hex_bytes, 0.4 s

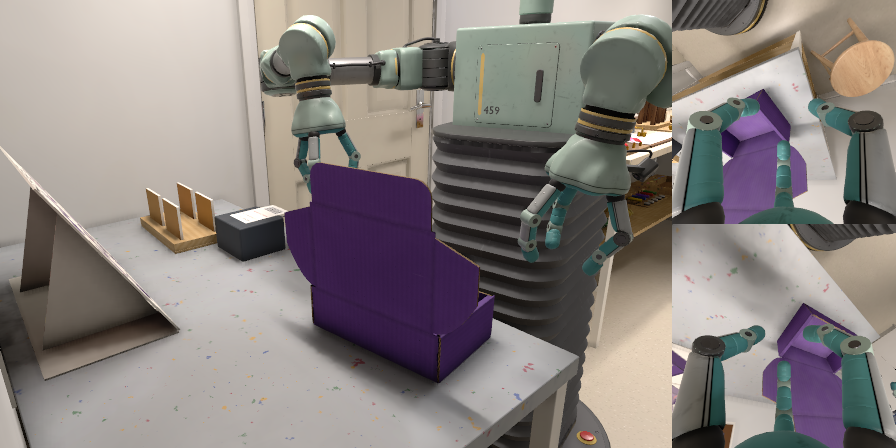R -23 223 844, 10 98 -14, 73 -17 -66, 50, tips 0 -33 147, 29 17 147, -29 17 146. L 280 253 592, -18 98 7, 71 17 -68, 64, tips 0 40 147, 35 -20 147, -35 -20 147. Base. Camera 416, -1 33 94, 100 3 0

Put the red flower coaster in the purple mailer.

80480F7FF8077F97FFA5F80080080080080080080080080080480E8008097FA8008D380080080080080080080080080095A652870
